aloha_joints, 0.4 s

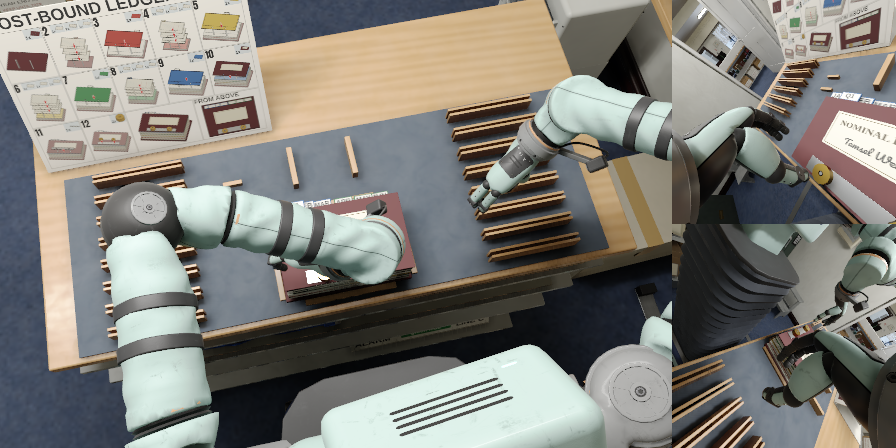R joints 81 78 -96 105 155 -68 -71, 378 -245 160, 0 0 -100, -35 94 0, 40, tips 12 13 104, 20 65 105, 5 65 105. L joints 93 26 -96 115 131 -132 -134, 335 70 141, 0 -1 -100, -35 -94 0, 53, tips 13 -7 105, 20 -72 105, 5 -72 105. Torso joints 376. Base. Camera 57 90 1132, 32 -8 -95, -21 -98 1
[1.622, 0.454, -1.667, 2.008, 2.279, -2.308, -2.337, 0.66, 0.013, -0.007, 0.105, 0.020, -0.072, 0.105, 0.005, -0.072, 0.105, 1.422, 1.357, -1.681, 1.830, 2.704, -1.188, -1.238, 0.49, 0.012, 0.013, 0.104, 0.020, 0.065, 0.105, 0.005, 0.065, 0.105, 0.376, 0.000, 0.000, 0.000]

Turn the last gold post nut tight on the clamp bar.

[1.721, 0.646, -1.682, 2.048, 2.437, -2.261, -2.303, 0.65, 0.013, -0.007, 0.105, 0.020, -0.072, 0.105, 0.005, -0.072, 0.105, 1.421, 1.358, -1.681, 1.829, 2.705, -1.189, -1.240, 0.49, 0.012, 0.013, 0.104, 0.021, 0.066, 0.105, 0.005, 0.065, 0.105, 0.376, 0.000, 0.000, 0.000]
